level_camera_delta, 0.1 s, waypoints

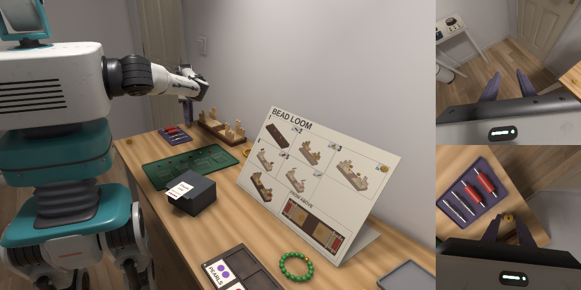R -161 551 1298, 0 100 0, 23 0 97, 42. L -829 272 1090, -2 71 70, 100 0 4, 46. Camera 586, -1 47 88, 100 2 0

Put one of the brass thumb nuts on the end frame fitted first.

R500516500500500500500 L500500500500500500500
